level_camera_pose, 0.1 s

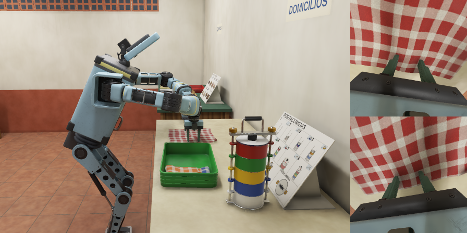R 112 567 1604, 0 100 1, 100 0 6, 52. L 101 567 1826, 1 100 0, -100 1 -6, 52. Base. Camera 580, 0 25 97, 100 0 0
R528642651500600501600500506052 L525642707501600500400501494052 B500500500

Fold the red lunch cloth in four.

R528642651500600501600500506042 L525642707501600500400501494042
